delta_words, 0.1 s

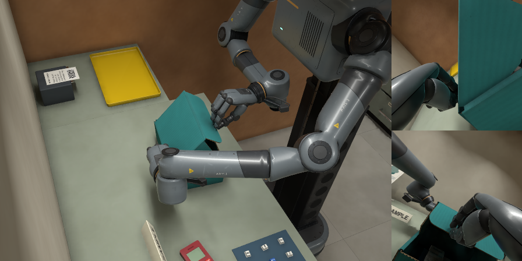R 106 805 849, -57 73 -38, -71 -67 -21, 0, tips 17 37 122, 24 50 123, 6 45 122, -13 41 62. L -57 915 783, -15 88 45, 27 47 -84, 0, tips 16 -47 121, 24 -52 125, 6 -48 123, -14 -43 57. Base. Camera 979, 4 70 71, 100 -5 0

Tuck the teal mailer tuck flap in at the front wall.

R left 2 down 20 near 1 tipaway 0t500504499i500498500m500503500r500500501 L right 0t506471483i498520490m500513492r500500499 B500500500
